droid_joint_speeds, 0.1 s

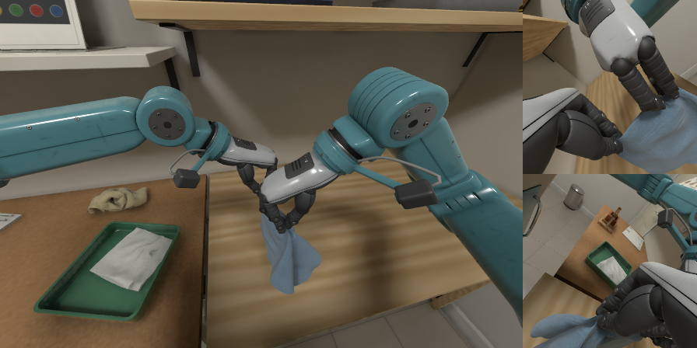R joints 83 39 -41 133 94 -91 12, 374 -93 245, 0 0 -100, 24 97 0, 0, tips 12 39 125, 21 48 125, 3 49 125. L joints 114 22 -88 102 102 -48 -1, 468 -78 242, 3 -17 -99, -15 97 -17, 0, tips 13 -40 125, 21 -51 126, 4 -49 125. Torso joints 196. Base. Head -12 38. Camera 202 -18 501, 77 -16 -62, -21 -98 0

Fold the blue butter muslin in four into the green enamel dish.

[0.00, 0.00, 0.00, 0.00, 0.00, 0.00, 0.00, 1.00, -0.020, -0.250, 0.100, 0.010, 0.261, 0.070, 0.010, -0.040, -0.130, 0.00, 0.00, 0.00, 0.00, 0.00, 0.00, 0.00, 1.00, 0.000, 0.000, 0.000, 0.000, 0.000, 0.000, 0.000, 0.000, 0.000, 0.000, 0.000, 0.000, 0.00, 0.00, 0.00]
